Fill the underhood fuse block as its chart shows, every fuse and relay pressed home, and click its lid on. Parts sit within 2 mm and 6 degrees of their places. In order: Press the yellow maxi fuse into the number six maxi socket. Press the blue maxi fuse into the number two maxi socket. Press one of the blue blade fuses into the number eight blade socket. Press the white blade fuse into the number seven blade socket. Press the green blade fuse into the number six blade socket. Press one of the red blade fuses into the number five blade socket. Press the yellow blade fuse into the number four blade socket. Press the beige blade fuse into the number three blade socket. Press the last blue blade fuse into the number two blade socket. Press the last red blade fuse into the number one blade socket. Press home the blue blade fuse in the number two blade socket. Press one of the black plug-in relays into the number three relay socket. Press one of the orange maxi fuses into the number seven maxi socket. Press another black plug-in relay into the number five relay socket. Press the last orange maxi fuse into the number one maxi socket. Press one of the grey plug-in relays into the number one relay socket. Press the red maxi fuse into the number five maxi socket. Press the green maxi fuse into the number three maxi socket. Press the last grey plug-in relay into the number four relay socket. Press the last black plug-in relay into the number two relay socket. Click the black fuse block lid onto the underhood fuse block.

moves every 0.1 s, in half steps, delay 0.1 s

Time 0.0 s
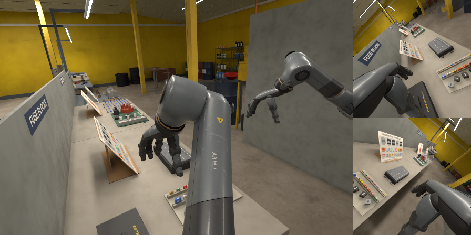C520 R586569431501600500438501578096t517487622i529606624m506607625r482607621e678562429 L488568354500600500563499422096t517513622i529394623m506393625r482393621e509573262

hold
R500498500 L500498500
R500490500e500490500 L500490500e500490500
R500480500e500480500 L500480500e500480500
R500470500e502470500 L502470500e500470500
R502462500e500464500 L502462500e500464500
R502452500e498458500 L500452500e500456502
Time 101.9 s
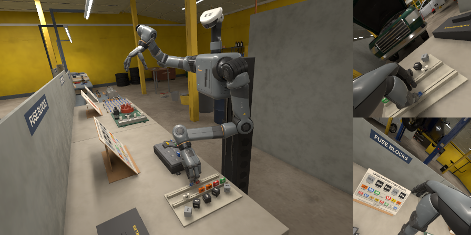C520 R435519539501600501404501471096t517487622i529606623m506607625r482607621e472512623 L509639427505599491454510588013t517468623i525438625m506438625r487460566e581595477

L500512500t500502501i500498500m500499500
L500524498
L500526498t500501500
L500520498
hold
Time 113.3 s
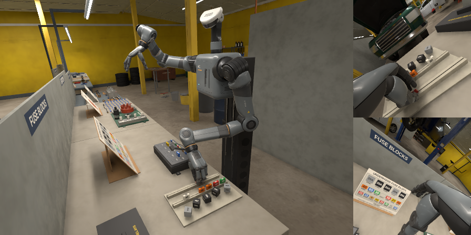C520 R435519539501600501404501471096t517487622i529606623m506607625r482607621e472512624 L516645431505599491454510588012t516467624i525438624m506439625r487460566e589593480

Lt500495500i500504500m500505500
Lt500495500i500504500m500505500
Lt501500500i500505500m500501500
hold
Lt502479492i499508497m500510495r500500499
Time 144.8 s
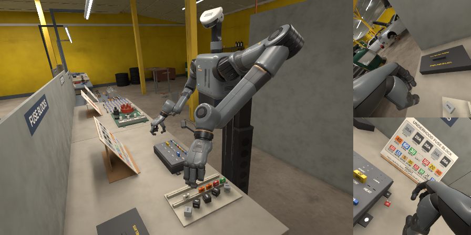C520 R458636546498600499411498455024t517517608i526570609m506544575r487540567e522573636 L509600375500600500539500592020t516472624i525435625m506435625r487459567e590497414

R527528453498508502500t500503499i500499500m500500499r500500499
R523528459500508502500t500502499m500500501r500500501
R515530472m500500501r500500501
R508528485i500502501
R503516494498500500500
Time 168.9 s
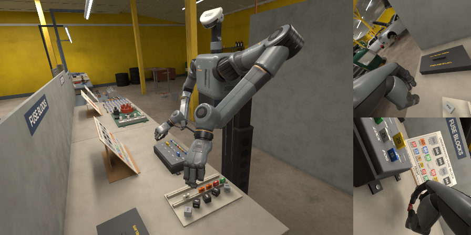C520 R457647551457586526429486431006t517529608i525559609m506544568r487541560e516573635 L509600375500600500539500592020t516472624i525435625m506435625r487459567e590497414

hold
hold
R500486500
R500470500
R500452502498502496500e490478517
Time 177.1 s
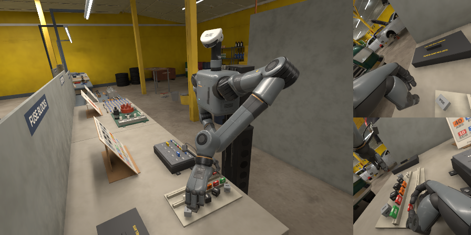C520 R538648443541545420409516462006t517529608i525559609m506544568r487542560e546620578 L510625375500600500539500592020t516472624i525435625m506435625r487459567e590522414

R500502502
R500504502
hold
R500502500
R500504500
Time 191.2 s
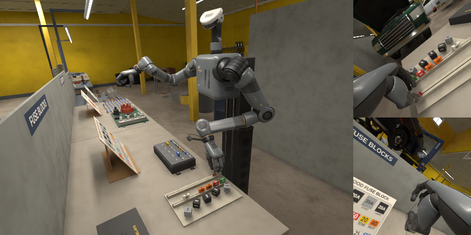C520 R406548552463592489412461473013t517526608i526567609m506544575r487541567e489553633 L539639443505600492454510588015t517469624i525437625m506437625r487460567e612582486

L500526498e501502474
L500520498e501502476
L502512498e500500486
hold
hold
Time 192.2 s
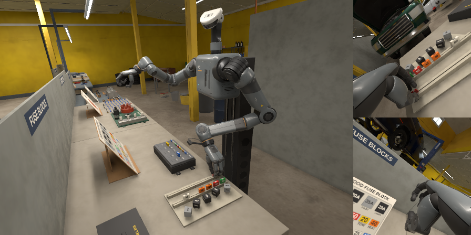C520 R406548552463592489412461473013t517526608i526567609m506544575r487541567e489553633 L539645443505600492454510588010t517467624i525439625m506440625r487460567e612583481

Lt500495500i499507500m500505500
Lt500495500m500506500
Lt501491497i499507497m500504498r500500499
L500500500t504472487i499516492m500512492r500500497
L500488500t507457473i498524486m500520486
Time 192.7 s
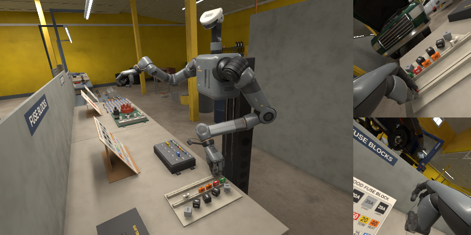C520 R406548553463592489412461473013t517526608i526567609m506544575r487541567e489553633 L539645443505600491454510588001t517463625i524446626m506445626r487460567e612583481

L500472500t508454468i498527485m500522485r500500497
L500458500498508500500t508455470i498528485m500523486r500500497
L498448502498520500500r500500497
L495444509500534500500r500500497
L488444517500546500500m500524485r500500497e539466457
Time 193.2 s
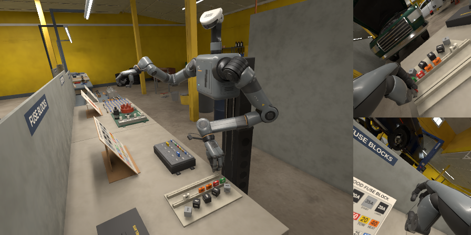C520 R406548553463592489412461473013t517526608i526567609m506544575r487541567e489553633 L538638443504599491457510590000t516460623i524446625m506445624r487460563e615581480

L477452529500552500500e533470450
L468464538500552500500t510456471r500499497e519476454
L463478545500550500500e509484457
L459488547500550500500e501488456
L457494547500552500500r500499499e495494456
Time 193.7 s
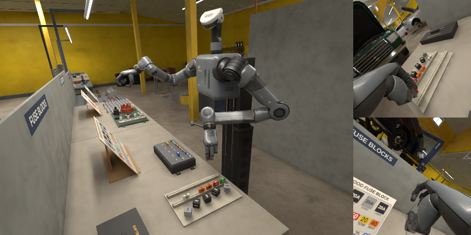C520 R406548552463592489412461473013t517526608i526567609m506544575r487541567e489553633 L533626450500599490500510599000t516460623i524446625m506445625r487459558e621574469

L459498549500552500500e491496457
L459500549502552502500
L457502549502552502500
L457502549500550500500
L457504547500550500500
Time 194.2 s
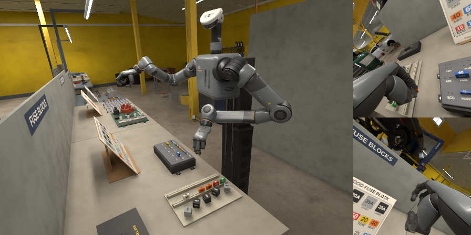C520 R406548552463592489412461473013t517526608i526567609m506544575r487541567e489553633 L520625465495599491550510586000t516460623i524446625m506445624r487458557e619573457

L459510547502552500500e470502453
L461516545502552500500e468500451
L470526534502546502500e473494457
L480532520502536502500e482490462
L491534509502522500500
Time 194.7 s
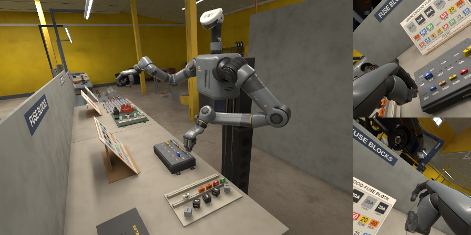C520 R406548552463592489412461473013t517526608i526567609m506544575r487541567e489553633 L510628476492599494583510554000t516460623i524446625m506445624r487458557e611574446

L496528502
L500516500
hold
L500502500
hold
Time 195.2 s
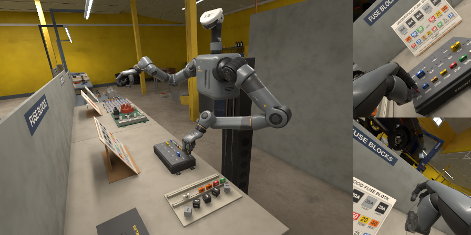C520 R406548553463592489412461473013t517526608i526567609m506544575r487541567e489553633 L509634478491600495588510546000t516460623i524446625m506445624r487458557e609573444

hold
L498502498500498500500
L496506498500496500500
hold
hold
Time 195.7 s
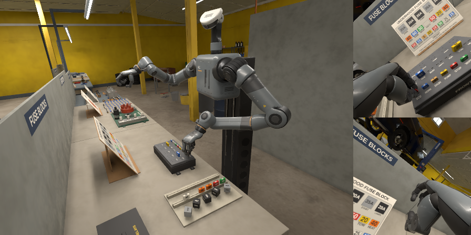C520 R406548552463592489412461473013t517526608i526567609m506544575r487541567e489553633 L508634478492600496588510547000t516460623i524446625m506445624r487458557e609574444

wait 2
L500500500
L500502500
L500506500
L500510500
L500512500
L500514500t511456471i498529484m500524484r500499499
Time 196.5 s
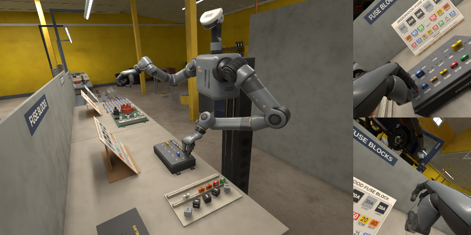C520 R406548553463592489412461473013t517526608i526567609m506544575r487541567e489553633 L508636478491600495587510548000t516460623i524446625m506445624r487458557e609574445

L500518500
L500520498
L500522500
L500524500
L498524500t508455470i498528485m500522486
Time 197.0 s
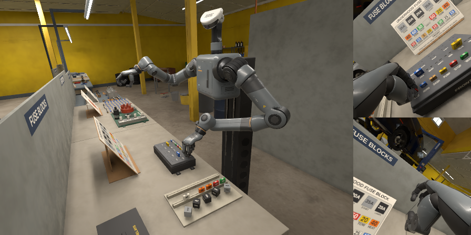C520 R407548553463592489412461473013t517526608i526567609m506544575r487541567e489553633 L508637478491599495587510548000t517460623i524446625m506446624r486457556e609575445

L498528500
L498500498
L498500498500500498500
hold
hold
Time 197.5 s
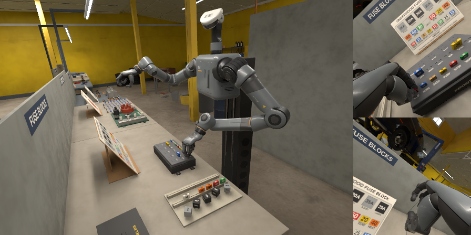C520 R406548553463592489412461473013t517526608i526567609m506544575r487541567e489553633 L508637478492600496587509548000t516460623i524446625m506445624r486457556e609575445

hold
hold
Lt505469484i498519491m500516491
L498500500t501492497i500505498m500504498
Lt500501500i500499500m500499500
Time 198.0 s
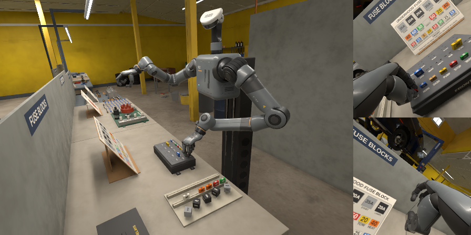C520 R406548553463592489412461473013t517526608i526567609m506544575r487541567e489553633 L508637478491600495587510548000t516460623i524446625m506445624r486457556e609575445

L500498500t500501500i500498500m500499500
L500490500t500501500i500498500m500498500
L500482500t500501500i500498500m500498500
L500474502t500505500i501493500m500493500r500501503
L498470504t501507500i501493499m500494500r500502506
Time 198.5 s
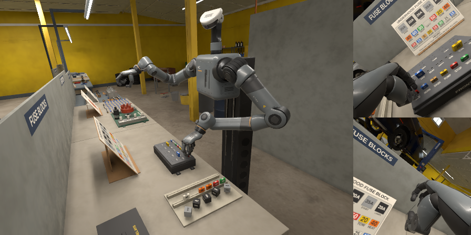C520 R406548553463592489412461473013t517526608i526567609m506544575r487541567e489553633 L508635478491599495587510548004t516463623i524443625m506443625r486457556e609575445

L492466517r500503507
L486470532500502500500i500498500m500499500r500502507
L484488536t500501500
L487506530r500500503e480522516
L494510517e487512508
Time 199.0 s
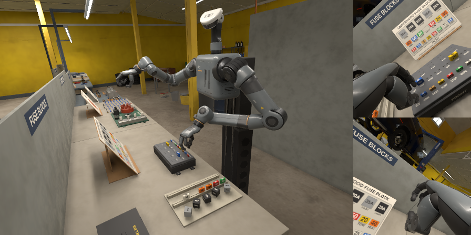C520 R406548552463592489412461473013t517526608i526567609m506544575r487541567e489553633 L506628482491599495588510547016t517470623i525436625m506437625r487460564e607578449

Lr500500501e494504501
hold
hold
L500518500
L500534500
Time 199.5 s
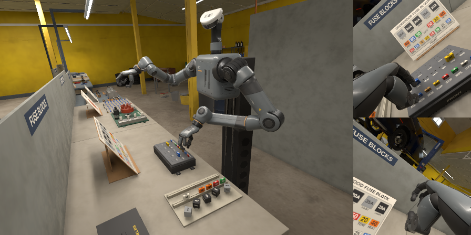C520 R406548552463592489412461473013t517526608i526567609m506544575r487541567e489553633 L504629485491599495588510547016t517470623i525436625m506437625r487460566e605580449

L500534498
L500526498
L500516500
hold
hold
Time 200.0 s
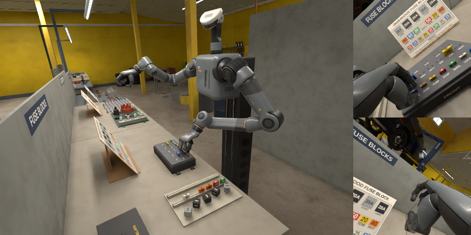C520 R406548552463592489412461473013t517526608i526567609m506544575r487541567e489553633 L504636485491600495588510547016t517470623i525436625m506437625r487460566e605580450

hold
Lt500496501i499507500m500505500
hold
Lt500495500i499508499m500505500
Lt500494500i499508499m500506500
Lt500494500i500502500m500505500
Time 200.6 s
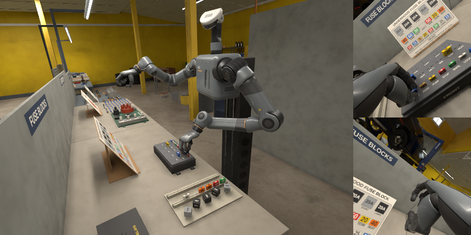C520 R406548552463592489412461473013t517526608i526567609m506544575r487541567e489553633 L504637485491599495588510547007t517466624i524442625m506442625r487460566e605580450

Lt500495500m500506500
L502500500t501491497i499507498m500505498
Lt504472487i499517493m500513492r500500498
Lt507458474i498526487m500522485r500500497
Lt508454469i498528484m500524483
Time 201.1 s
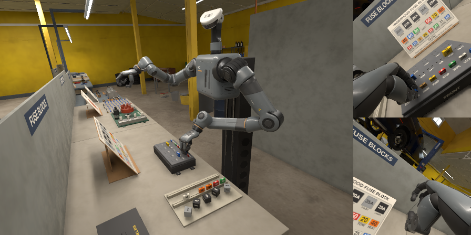C520 R406548553463592489412461473013t517526608i526567609m506544575r487541567e489553633 L504636485491599495588510547000t517462624i524445625m506445625r487460566e605580450

Li498529485m500525484r500500497
Li498529484r500500497
hold
Lm500525483r500500497
L502502500
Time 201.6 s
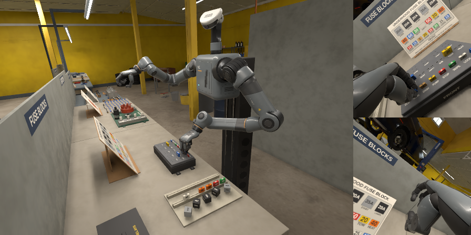C520 R406548553463592489412461473013t517526608i526567609m506544575r487541567e489553633 L504637485491599495588510547000t515460623i524445625m506445625r487460562e605580450

L502506500
L502508500t510456471r500499498
L502512500
L502514500
L502514500r500499499
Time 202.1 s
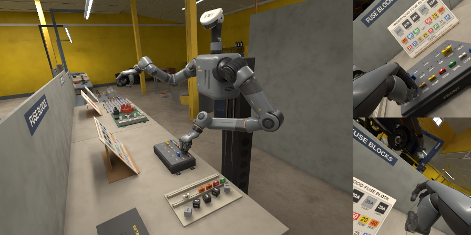C520 R406548553463592489412461473013t517526608i526567609m506544575r487541567e489553633 L504637485491599495588511547000t516459623i524445625m506445625r487459558e605580450

hold
hold
Lt505475489i499516494m500514493
L502512500t501500500i500501500m500501500
L502510500t500501500i500499500m500499500
L502510500t500501500i500499500m500499500
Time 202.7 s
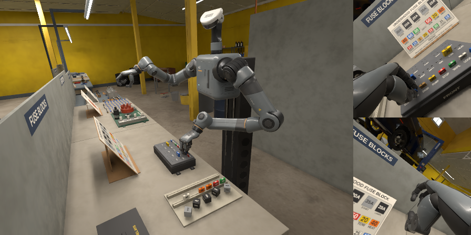C520 R406548553463592489412461473013t517526608i526567609m506544575r487541567e489553633 L504637485490599495588511547000t516461623i524444626m506444626r487458557e605580450

L502502500t500502500i500499499m500499499
L502494500t500503500i500498499m500498499
L502482498t500508500i501494499m500494499r500501504
L501470494500498500500t501507500i501494498m500494499r500502506e501494494
L505464477500488500500t501504501i500497500m500497500r500502506e506494497
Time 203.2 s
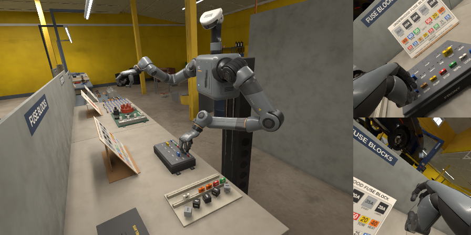C520 R406548552463592489412461473013t517526608i526567609m506544575r487541567e489553633 L504635485491600495588510547010t516466623i525439625m506439625r487459559e606580450

L509464459500476498500m500501500r500500505e513494507
L516472430502464498500r500500504e521488510
L520482407502454498500i500501500e527484509
L524492395502450498500e525486511
L526496390502448498500e520492514
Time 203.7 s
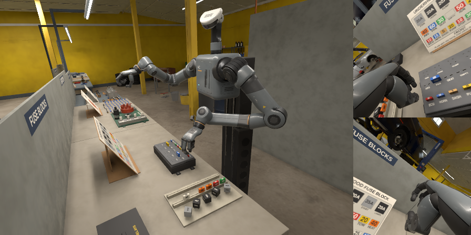C520 R406548553463592489412461473013t517526608i526567609m506544575r487541567e489553633 L508628471494600495573508568013t517468624i525438625m506438624r487460566e610577451

L525500388502448498500e514498515
L523500389502448498500e506502515
L525500388502448498500e500508516
L525500388502448498500e492514515
L525500388502448498500e483518514
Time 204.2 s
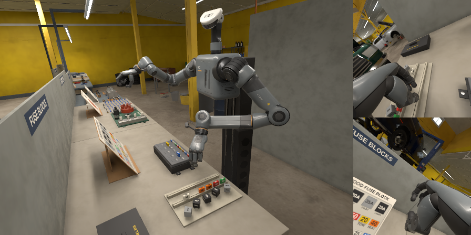C520 R406548553463592489412461473013t517526608i526567609m506544575r487541567e489553633 L515627441498600496534504594013t517468624i525438625m506438624r487460566e614576455

L525500388502448500500e475522509
L525508388504448500500e468526504
L524516395502450500500e460528501
L517530418502456500500e460526501
L512544444502464500500e462522502
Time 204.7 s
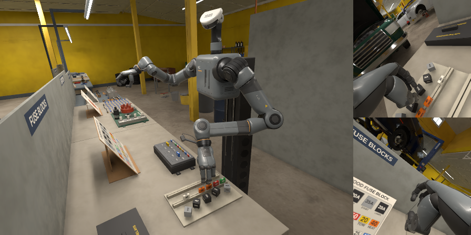C520 R406548552463592489412461473013t517526608i526567609m506544575r487541567e489553633 L522629412500600499487501599013t517468624i525438625m506438624r487460566e607582457

L505546471500476500500e470516505
L501540492498486500500e481512506
L500524500
L500508502500498500500
hold
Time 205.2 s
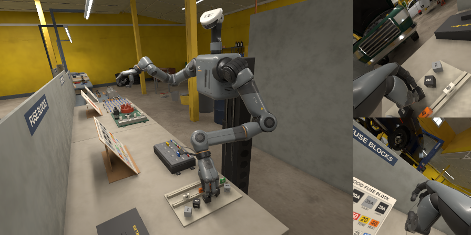C520 R406548552463592489412461473013t517526608i526567609m506544575r487541567e489553633 L524639404500600500467500595013t517468624i525438625m506438624r487460566e601586458

L500500500
Lt500502500i500498500m500498500
Lt500508500i501493500m500492500
Lt500512500i501489500m500488500
hold
hold
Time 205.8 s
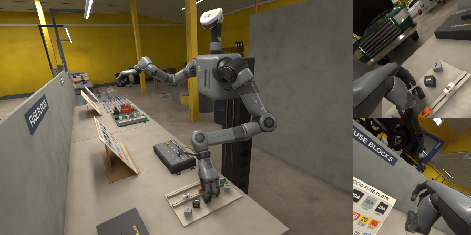C520 R406548552463592489412461473013t517526608i526567609m506544575r487541567e489553633 L524639404500600500467500594030t517476624i526430625m506430624r487460566e601586458

hold
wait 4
L500502500
L502512498500498500500
L502524496
L502526498
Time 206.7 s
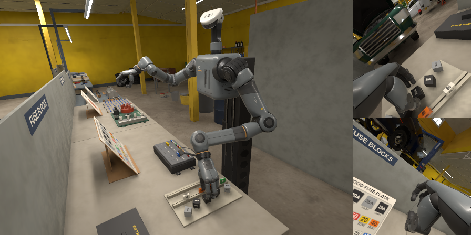C520 R406548552463592489412461473013t517526608i526567609m506544575r487541567e489553633 L524640404500600500467500594037t516480624i526427625m506426625r487460566e600586458

L500522498
L500512500
hold
hold
hold
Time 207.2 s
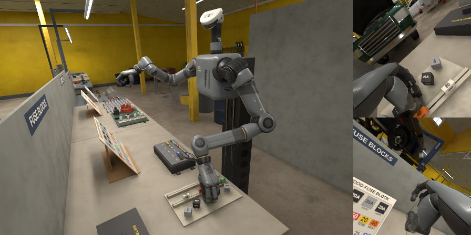C520 R406548552463592489412461473013t517526608i526567609m506544575r487541567e489553633 L524645404500600500466500594037t517480624i526427625m506426625r487460566e600587458

L500502500t500493500i499506500m500505500
L500504500
Li499506500m500505500
Lt500495500i499506500m500505500
Lt500500499i500502500m500505500
Lt500498499i500503499m500501500
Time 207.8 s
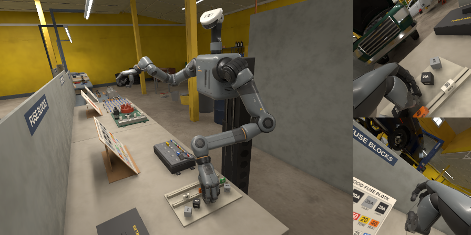C520 R406548552463592489412461473013t517526608i526567609m506544575r487541567e489553633 L524645404500600500466500594025t516474624i525432625m506432625r487460566e600587458

Lt502479494i499511497m500508497r500500499
L500498500t505461484i498519493m500516493r500500497
L500484500t508451473i498526489m500523488
L500468500t508453474r500500497
L500452500500512500500t508453474i498528488m500524487r500500497e519486488
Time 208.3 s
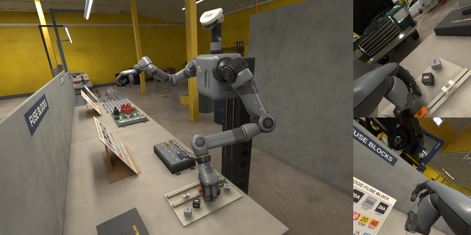C520 R406548552463592489412461473013t517526608i526567609m506544575r487541567e489553633 L524643404500600500467500594021t516471623i525434625m506433625r487460564e600587458

L500442502500526500500r500500497e534474480
L497436508500540500500r500500497e544466477
L492434519500550500500e548460478
L482444536500556500500m500524488r500499497e544458479
L473456549500556500500e536462480
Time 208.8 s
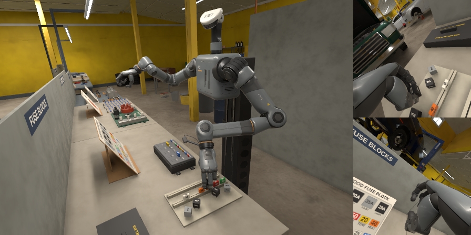C520 R406548552463592489412461473013t517526608i526567609m506544575r487541567e489553633 L522627407500600500499500600021t515471623i525434625m506433624r487460560e609580454

L468474558500556500500e528466479
L467488562500556500500t510453474r500499499e522468477
L465496564500554500500e515472476
L465500564500554502500e509472473
L465500564502556502500r500499499
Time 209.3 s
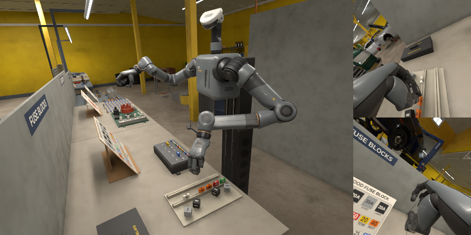C520 R406548552463592489412461473013t517526608i526567609m506544575r487541567e489553633 L513622423501600499549500587021t516471623i525434625m506433624r487458557e616571448

L465500564502556500500
L465500564500556500500
L463500565500556502500
L463502563502556502500
L465502562502554500500
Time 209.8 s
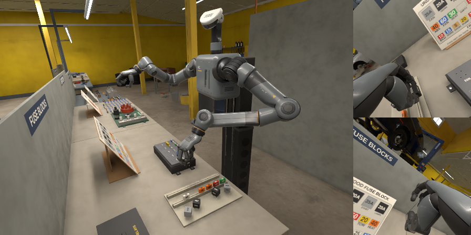C520 R406548552463592489412461473013t517526608i526567609m506544575r487541567e489553633 L505622439500600499583500555021t516471623i525434625m506433624r486457556e614565439

L465500562500554500500e458480448
L463498565500556500500
L463500565502556500500
L463500565502556500500
L463500563502556500500
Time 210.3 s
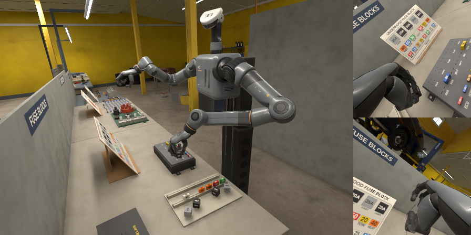C520 R406548552463592489412461473013t517526608i526567609m506544575r487541567e489553633 L494622458501600499600499501021t516471623i525434625m506433624r486457556e602561426

L465500562502556500500
L465500562502554502500
L463498563500554502500
L461498563500556500500
L461500563502556500500
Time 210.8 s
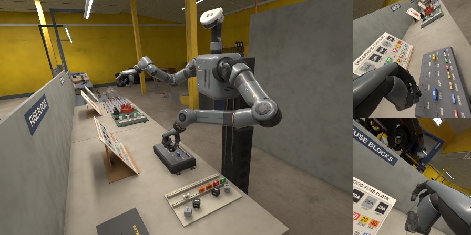C520 R406548552463592489412461473013t517526608i526567609m506544575r487541567e489553633 L485622475500600499587500451021t516471623i525434625m506433624r486457556e583559416

L463506563502556500500
L465512560502554500500
L469522550500550500500
L478532535500542500500
L488534517500526500500
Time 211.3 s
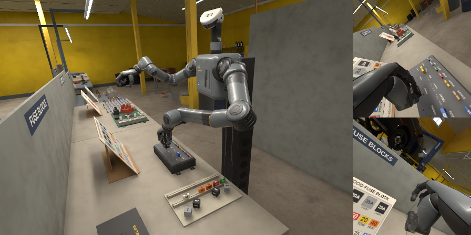C520 R406548553463592489412461473013t517526608i526567609m506544575r487541567e489553633 L476626490500600499554500416021t516471623i525434625m506433624r486457556e558560415

L497528506502510500500
L500516500
L502506500500500500500
hold
hold
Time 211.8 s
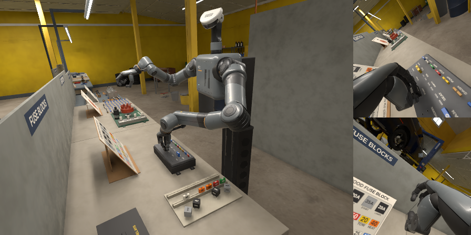C520 R406548552463592489412461473013t517526608i526567609m506544575r487541567e489553633 L476631491500600500547500412021t516471623i525434625m506433624r486457556e553562417

L498500500
L496502498500496500500
L496504496500494500500
L498508498
L498510500500498500500
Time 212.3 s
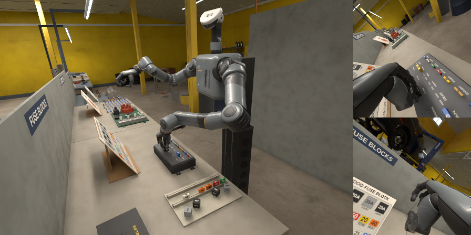C520 R406548552463592489412461473013t517526608i526567609m506544575r487541567e489553633 L475632491500600500549500413021t516471623i525434625m506433624r486457556e554562417

L500512502
L500512500
L500514498
L500518498
L500520498
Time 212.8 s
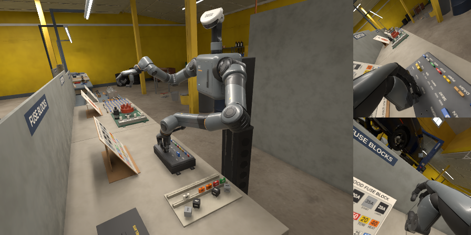C520 R407548553463592489412461473013t517526608i526567609m506544575r487541567e489553633 L475634491500600500550500413021t516471623i525434625m506433624r486457556e553563418

L500522498
L500524498
L500528498
L500532498
L500534498
